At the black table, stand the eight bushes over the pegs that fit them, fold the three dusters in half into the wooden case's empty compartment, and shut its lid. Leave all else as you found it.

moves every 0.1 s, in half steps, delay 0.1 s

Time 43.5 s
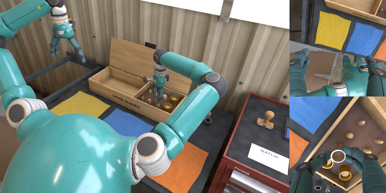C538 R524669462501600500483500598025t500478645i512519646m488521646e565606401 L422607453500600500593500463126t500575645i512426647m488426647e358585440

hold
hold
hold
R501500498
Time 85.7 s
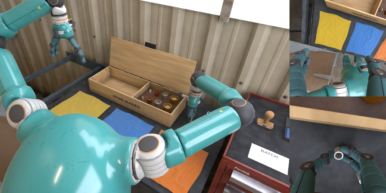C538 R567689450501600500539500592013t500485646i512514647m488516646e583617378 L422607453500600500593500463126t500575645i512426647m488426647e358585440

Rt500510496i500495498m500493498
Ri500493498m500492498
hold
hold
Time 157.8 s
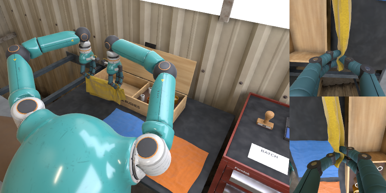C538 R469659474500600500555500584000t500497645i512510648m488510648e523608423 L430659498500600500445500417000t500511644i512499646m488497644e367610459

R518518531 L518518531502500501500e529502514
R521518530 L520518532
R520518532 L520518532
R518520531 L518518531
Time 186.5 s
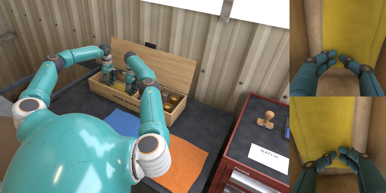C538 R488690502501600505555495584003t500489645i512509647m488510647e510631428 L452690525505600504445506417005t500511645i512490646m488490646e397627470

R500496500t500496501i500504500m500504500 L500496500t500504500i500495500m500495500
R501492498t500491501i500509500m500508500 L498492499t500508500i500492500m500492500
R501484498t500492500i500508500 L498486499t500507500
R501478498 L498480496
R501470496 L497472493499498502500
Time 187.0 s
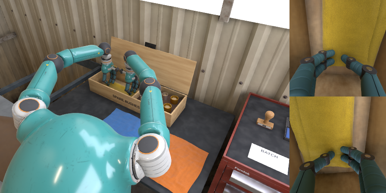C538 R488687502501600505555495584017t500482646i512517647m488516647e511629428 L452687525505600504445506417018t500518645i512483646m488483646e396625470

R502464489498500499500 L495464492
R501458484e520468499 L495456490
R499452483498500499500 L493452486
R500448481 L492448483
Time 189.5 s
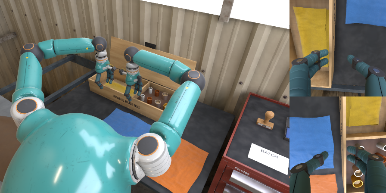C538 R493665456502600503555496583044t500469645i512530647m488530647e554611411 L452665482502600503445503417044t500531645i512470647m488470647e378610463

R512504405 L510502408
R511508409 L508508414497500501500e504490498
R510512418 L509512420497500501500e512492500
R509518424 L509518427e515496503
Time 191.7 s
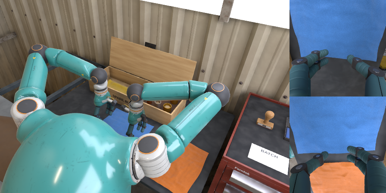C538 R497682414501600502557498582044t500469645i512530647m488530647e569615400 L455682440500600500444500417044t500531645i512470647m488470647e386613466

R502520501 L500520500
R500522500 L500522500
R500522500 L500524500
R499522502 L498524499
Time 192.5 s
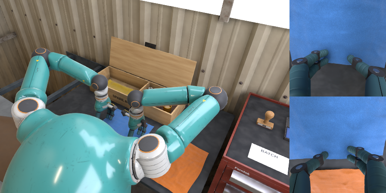C538 R497691414502600502557498582044t500469645i512530647m488530647e569621401 L455691440500600500444500417044t500531645i512470647m488470647e387618468

hold
R500502500
hold
hold
hold
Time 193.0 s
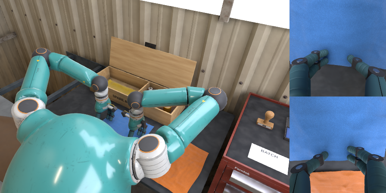C538 R497692414501600502557498582044t500469645i512530647m488530647e569622401 L455691440500600500444500417044t500531645i512470647m488470647e387617468

L500502500
R500504500 L500504500
R500506500 L500506500
R500506500 L500508500
R500506500 L500508500
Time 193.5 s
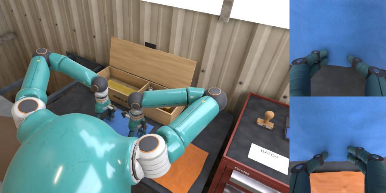C538 R497692414501600502557498582044t500469645i512530647m488530647e569622402 L455692441500600500444500417044t500531645i512470647m488470646e387618468

R500508500 L500508500
R500508500
hold
Rt500499501 L500506500
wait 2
R500506500 Lt500500501
hold
Li500499501m500500501
Rt500498501
Lm500500501
Lt500501500i500499500
R502506501m500499500
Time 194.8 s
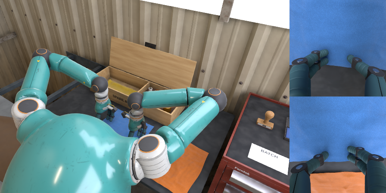C538 R497693414501600502557498582043t500470645i512530647m488530647e569623402 L455692440500600500444500417044t500531646i512470647m488470647e387618468

R502506501499500502500
hold
Rt500498501 Lm500499500
hold
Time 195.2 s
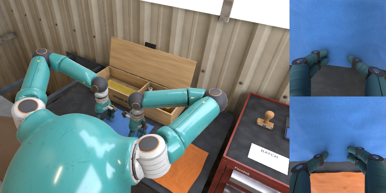C538 R497693414500600501557499582044t500469646i512530647m488530647e570623401 L455692441500600500444500417044t500531645i512470647m488470646e387618468

L500506500
R500506500
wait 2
Rt500497500
R500506500497500501500m500500499
hold
Rm500501500
Rt500501500 Lm500498501
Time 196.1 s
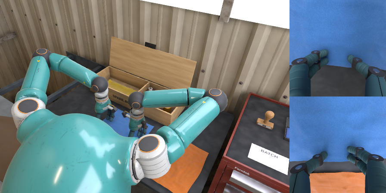C538 R497693414500600500557500582045t500468646i512529646m488530646e570623401 L455692441500600500444500417044t500531645i512470647m488470647e387618468

R498506499
L500508500
Rt500501500i500501501m500501501
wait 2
Rt500505500i500495501m500496501 Lt500495500i500505500m500505500
Ri500495500 L500506500
R500506500500500500500t500505500i500495500m500495500
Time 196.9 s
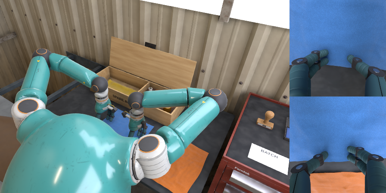C538 R497693414501600501557499582041t500471646i512529647m488529647e569623401 L455692441500600500444501417042t500530646i512472647m488471647e387618468

Rt500505500i500494500m500494500 Lt500500499i500505500m500506500
Rt500506500i500494500 Li500505500m500501500
Ri500494500m500499500 Li500505500
Rt500501500i500494500 Li500505500
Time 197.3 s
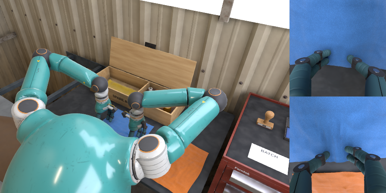C538 R497693414501600501557499582035t500473646i512523647m488529647e569623401 L455692441501600501444501417039t500530645i512476647m488472647e387618468

Ri500494499 Lt500501501i500506500
R500506500t500500499i500494499
Ri500494500 Lt500496500i500504499m500504499
Lt500490498i500508497m500508498
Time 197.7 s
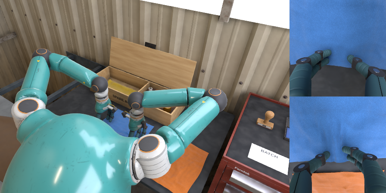C538 R497693414501600501557499582033t500473646i512516646m488529647e569623401 L455692441501600501444501417039t500531645i512477647m488472647e387618468

Ri500496500m500499500 Lt500486496i500512496m500511497
Ri500495500 Lm500509498
Ri500494500 Lt500489497i500508498m500507499
R499506497i500497500 L500504500t500493499i500506499m500507499
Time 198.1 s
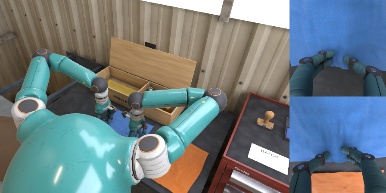C538 R497693415501600501557499582031t500473645i512514647m488528647e569623401 L455693441500600500444500417016t500518642i512488644m488481644e387619468

Rt500505499i500496498m500496499
Rt500510497i500492496m500492498 L498506499t500496500i500504500m500507499
Rt500514496i500489495m500489497 Lt500496500i500504500
R498506499 Li500504500m500506500
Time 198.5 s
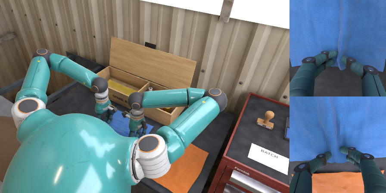C538 R497693414501600501557499582018t500481643i512508644m488525646e569623401 L455693441501600500444501417006t500512641i512493643m488486644e387619468

Rt500507498i500494498m500491498 L498504499499500502500t500497500
Rt500504499i500496500m500492499 Lt500497500i500504499m500506499
Ri500496500 Lt500497500i500504499m500507499
Rt500503500m500494500 L497506498t500497499i500504499
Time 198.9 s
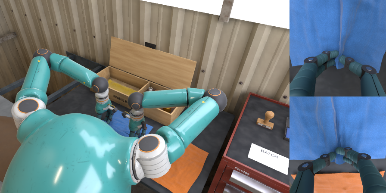C538 R497693414501600501557499582004t500489641i512502643m488518644e569623401 L455693441500600500444500417001t500510642i512495644m488488644e388619468

Rt500503500i500497500m500494500 Lt500496499i500505499m500506499
Rt500503500i500497500 Lm500506499
Rt500503499i500496499m500494499 Li500505499
R499504497t500504499i500496499m500494499 Lt500496499m500507499
Ri500495499m500494499 Li500505498m500507498
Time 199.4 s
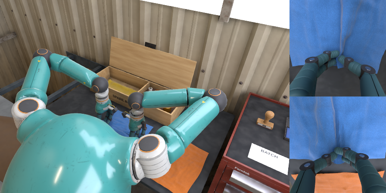C538 R497693414501600501557499582000t500491641i512500643m488515644e569623401 L455693441500600501444501417000t500509642i512496644m488489645e388619468

Lt500495499i500505498
R500500500t500501500i500499500m500497500 Li500506498m500507498
R498498499t500491502i500513502m500505501
R497494498t500479503i500521502m500516502 Lt500495498i500507498
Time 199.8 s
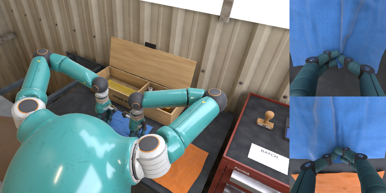C538 R497693414501600500557499582000t500490642i512501644m488513645e569623401 L455693441500600500444500417000t500508642i512496645m488493644e387619468

R497488498499498502500t500476503i500526502m500519502 Lm500505499
R497486498i500524501 Lt500494498
R498484499t500491501
R497486501
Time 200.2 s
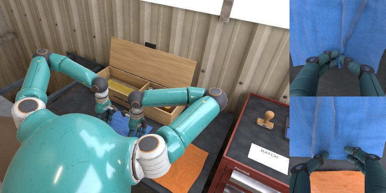C538 R497690414500600500556500583045t500468645i512528646m488531646e569621401 L455693441500600500444500417000t500508643i512496645m488494644e387619468

R497490501 Li500508497m500504498
R500494500 Lm500505498
hold
R500500500
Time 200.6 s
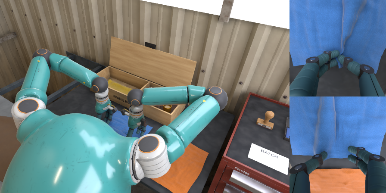C538 R496689414500600500556500583048t500467645i512532646m488532646e569620401 L455693441500600500444500417000t500508643i512496645m488495644e387619468

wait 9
R498502499t500497500i500504500m500504500
R498502496503500499500
R494504494t500497500
R494508494
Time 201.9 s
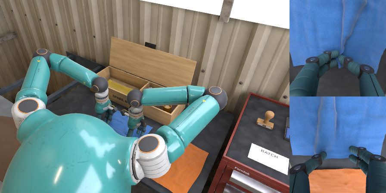C538 R496689413500600501556499583053t500464645i512535646m488535646e569621402 L455693441500600500444500417000t500508643i512496645m488495644e387619468

R496510495
R499510497
R500508500
R500508500
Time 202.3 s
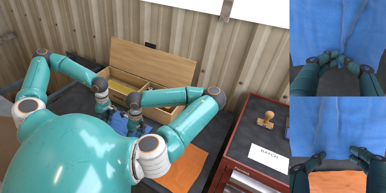C538 R495691412500600501556499583054t500464645i512535646m488535646e568622402 L455693441500600500444500417000t500508643i512496645m488495644e387619468

hold
hold
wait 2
R499504502
R499506502
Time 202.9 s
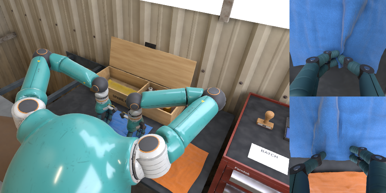C538 R495692412500600501556499583054t500464645i512535646m488535646e568623402 L455693441500600500444500417000t500508643i512496645m488495644e387619468

R500508500
R502506501
R502508501
hold
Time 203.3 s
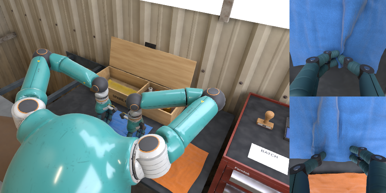C538 R495693413501600502556498583054t500463645i512535646m488535646e568623403 L455693441500600500444500417000t500508643i512496645m488495644e387619468

Rm500501501 Lt500493497
hold
R500506500
Rm500502501
Ri500501501
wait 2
R500506500500500500500i500502501
Rm500502502
hold
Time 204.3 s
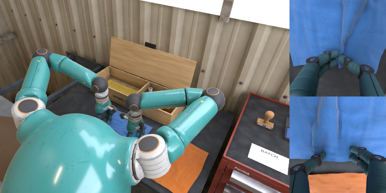C538 R495693412501600502556498583054t500464645i512535647m488535646e568623403 L455693441500600500444500417000t500508643i512496645m488495644e387619468

Rm500502501
R502508501500500500500t500499501
Rm500503501
R502506501i500502500
hold
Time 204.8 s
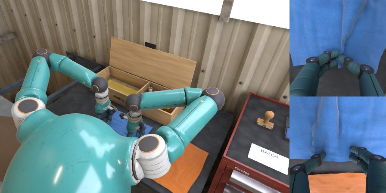C538 R495693412501600503556497583055t500464646i512536647m488535647e568623403 L455693441500600500444500417000t500508643i512496645m488495644e387619468

Ri500501499
Ri500500499m500504500
Rt500499500i500499499
Rt500503500i500498500m500498500
Rt500508499i500494500m500493499
Rt500513497i500491499m500489498
Rt500515497i500490499m500488498
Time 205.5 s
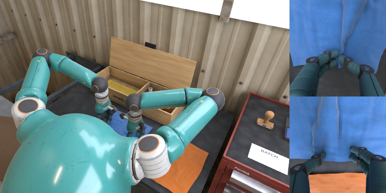C538 R495693413501600502556498583051t500465646i512533646m488534647e568623403 L455693441500600500444500417000t500508643i512496645m488495644e387619468

Rm500489499
R499504497t500505500
Rt500500501
Rm500493500
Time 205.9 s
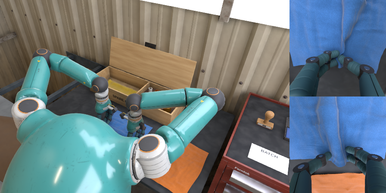C538 R495693413501600503556497583032t500478643i512525645m488529646e568623403 L455693441500600500444500417000t500508643i512496645m488495644e387619468

Rt500498501i500500501m500494500
Rt500498501i500501501m500495500
Rt500498501
R499506497t500498501
Rt500498501
Rt500497501i500501500m500496500
Rt500495501i500502500m500498500
Rt500493501i500504500m500501500
Rt500492501i500504500m500502500
Rt500491501
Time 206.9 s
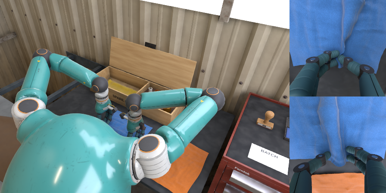C538 R495693413501600503556497583037t500475645i512528646m488529646e568623403 L455693441500600500444500417000t500508643i512496645m488495644e387619468

R499506497t500491501m500502500
Rt500491501
Rt500491501i500502500m500503500
Rt500491502m500503501
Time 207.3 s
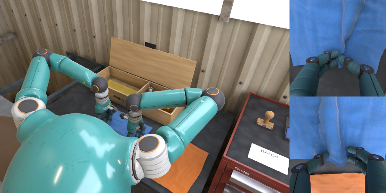C538 R495693413501600503556497583043t500470645i512530646m488530646e568623403 L455693441500600500444500417000t500508643i512496645m488495644e387619468

hold
Rt500492502
R499508497
Ri500500501m500503501
Rt500492501
Ri500499500
Rt500500501i500498500m500499501
Rt500507499i500494499m500495499
R501506498t500513497i500491498m500491498
Rt500514497i500490498m500489498
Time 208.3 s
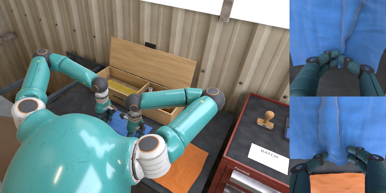C538 R495693413501600503556497583038t500473644i512527646m488529646e568623403 L455693441500600500444500417000t500508643i512496645m488495644e387619468

Rt500511497i500492498m500488498
Rt500504500i500496500m500491499
R498506496t500500501m500493500
Rt500498502i500500501m500496500
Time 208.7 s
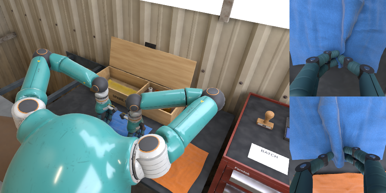C538 R495693413502600503556497583023t500482643i512520645m488524645e568623403 L455693441500600500444500417000t500508643i512496645m488495644e387619468

Rt500497502i500501501
Rm500497501
Rt500497501i500501501
Rt500501500i500499500m500494500
Rt500505499i500495499m500491499
R498504499t500509497i500492498m500488498
Rt500509497m500487497
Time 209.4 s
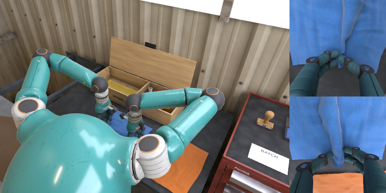C538 R495693413502600503556496583021t500483644i512518645m488524646e568623403 L455693441500600500444500417000t500508643i512496645m488495644e387619468

Rt500507497i500494498m500488497
R501504498t500505499i500495499m500491498
Ri500496499
R500504500t500503500i500496500m500495500
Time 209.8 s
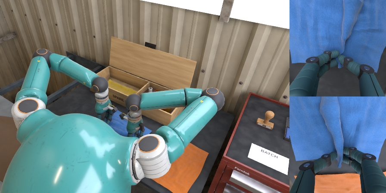C538 R495693413501600503556497583003t500491641i512511644m488512644e568624403 L455693441500600500444500417000t500508643i512496645m488495644e387619468

Rt500503500i500497500m500496500
Ri500497500m500495500
Rt500504499i500497499m500495499
Ri500496499m500494499
Rt500505499
hold
Ri500496499m500494499
Rt500505498i500495499m500493498
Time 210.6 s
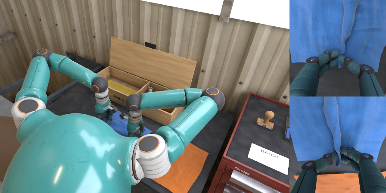C538 R495693413501600503556497583000t500493642i512509645m488510645e568623403 L455693441500600500444500417000t500508643i512496645m488495644e387619468

hold
R498504499
Rt500506498i500495498m500492498
hold
hold
Ri500494498
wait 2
R500504500t500507497 L498506499
R500500500 L498502499
R500496500 L498498499
R500490500m500492497 L500492500
R500484500i500493497 L500488500i500508497
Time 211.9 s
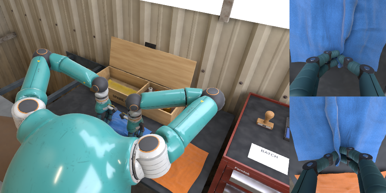C538 R495693413501600502556498583000t500494643i512509645m488509645e568623403 L455692440500600500444500417000t500508643i512497645m488495644e387618468

R500482500497500501500 L500484500
R499480502 L500480500
R499478502 L500478500
R500474500 L500474500
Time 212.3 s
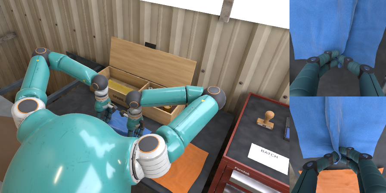C538 R495688413501600501556499583000t500494643i512508645m488508645e568620402 L455689440500600500444500417000t500509643i512497646m488495644e387616467

R501470503i500494498 L500470500
R501464503 L500466500
R501462503499500502500 L500462500
R501460503m500493498 L499460497
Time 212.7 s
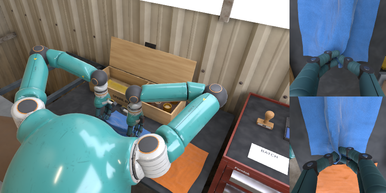C538 R495681413501600501556499583000t500494643i512507645m488508645e568616401 L455682440500600500444500417000t500509643i512497646m488495644e386612466

R501460503t500507497 L499460497500498500500
R501458503498498499500 L500460500e494474491
R501460503i500494498m500493497 L500460500e494474491
R501460503 L500460500e495478492
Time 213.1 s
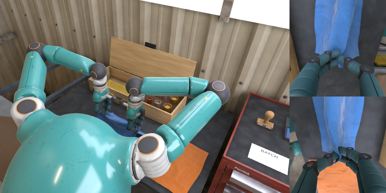C538 R495672414500600500555500583000t500494643i512507645m488507645e568611399 L455673440500600500444500417000t500509643i512497646m488495644e385607464

R501460503499500502500 L501462498e497480493
R501464503t500508497i500493497 L501466498497498501500
R501472503 L500472500
R501478503 L500478500500500500500
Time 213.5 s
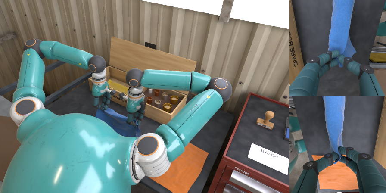C538 R496664414500600500556500583000t500494643i512507645m488507645e568607397 L455665440500600499445499416000t500509643i512497646m488495644e384604463

R500486500m500492497 L498486499
R500494500 L500494500
hold
hold
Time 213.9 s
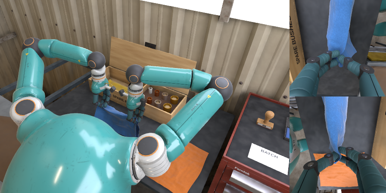C538 R495662414500600500556500583000t500494643i512507645m488507646e568606397 L455663440500600500445500417000t500509643i512497646m488495644e384603463

Rt500508496
hold
hold
hold
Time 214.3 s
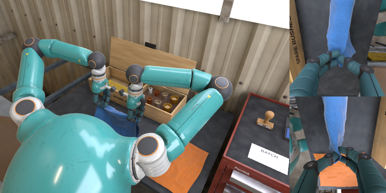C538 R495662414500600500555500583000t500494643i512507645m488507646e568606397 L455663440500600500445500417000t500509643i512497646m488495644e384603463

hold
hold
hold
hold
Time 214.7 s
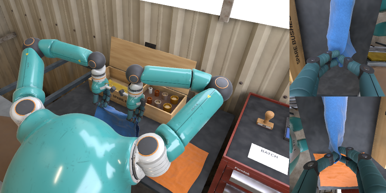C538 R495662414500600500555500583000t500494643i512507645m488507646e568606397 L455663440500600500445500417000t500509643i512497646m488495644e384603463

hold
hold
hold
hold
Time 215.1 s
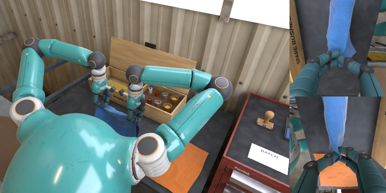C538 R495662414500600500555500583000t500494643i512507645m488507646e568606397 L455663440500600500445500417000t500509643i512497646m488495644e384603463

hold
hold
hold
hold
R496500507 L493500507
